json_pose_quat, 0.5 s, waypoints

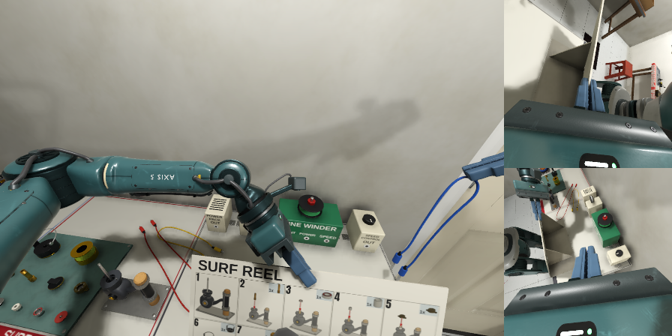R 459 -345 388, 13 74 -66, 99 -17 0, 2. L 297 -54 256, -36 -67 -65, -87 -1 50, 3. Base. Camera 117 13 591, 82 12 -56, 15 -99 0
{"right": {"position": [0.459, -0.345, 0.388], "rotation": [0.264, -0.697, -0.587, -0.316], "gripper": 0.002}, "left": {"position": [0.297, -0.054, 0.256], "rotation": [0.412, 0.707, -0.570, 0.076], "gripper": 0.003}, "base": [0.000, 0.000, 0.000]}

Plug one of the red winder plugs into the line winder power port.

{"right": {"position": [0.458, -0.346, 0.389], "rotation": [0.265, -0.697, -0.587, -0.317], "gripper": 0.000}, "left": {"position": [0.297, -0.055, 0.255], "rotation": [0.409, 0.706, -0.573, 0.075], "gripper": 0.000}}
